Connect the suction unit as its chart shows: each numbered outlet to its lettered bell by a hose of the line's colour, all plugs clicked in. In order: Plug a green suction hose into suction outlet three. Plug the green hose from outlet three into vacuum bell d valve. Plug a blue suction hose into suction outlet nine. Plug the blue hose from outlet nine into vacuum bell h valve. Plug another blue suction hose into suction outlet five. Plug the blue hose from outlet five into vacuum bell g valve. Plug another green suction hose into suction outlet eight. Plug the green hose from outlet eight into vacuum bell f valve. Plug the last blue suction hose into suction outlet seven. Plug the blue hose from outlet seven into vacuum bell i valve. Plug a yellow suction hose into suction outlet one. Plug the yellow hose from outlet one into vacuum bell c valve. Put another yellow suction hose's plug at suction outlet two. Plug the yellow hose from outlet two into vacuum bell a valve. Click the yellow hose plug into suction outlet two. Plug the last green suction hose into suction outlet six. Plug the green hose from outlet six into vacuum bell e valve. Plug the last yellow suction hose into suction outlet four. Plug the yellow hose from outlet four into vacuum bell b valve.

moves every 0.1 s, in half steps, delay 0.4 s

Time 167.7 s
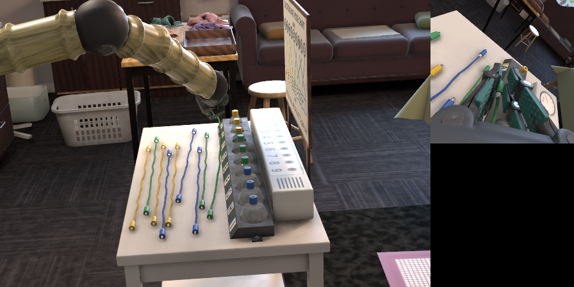C520 R486648751496554584590466526012e435559612

R513466492483476479500
R516466491483474479500
R517472489482474476500
R521474487482474476500
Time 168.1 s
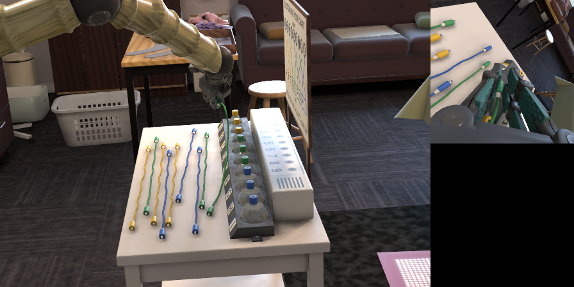C520 R488640750491565575576456548012e431546620

R524480482482476476500
R527484482484476477500
R529490481483476479500
R529492481481474478500
